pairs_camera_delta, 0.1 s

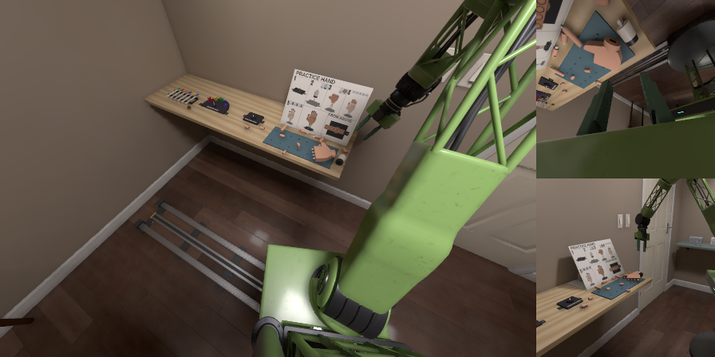R 402 -191 781, -40 53 75, 52 80 -29, 44. Base. Camera 725, 0 -58 -82

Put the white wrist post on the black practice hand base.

position x=+5 y=+4 z=+38 rotation rx=-3.0 ry=-6.9 rz=-5.5
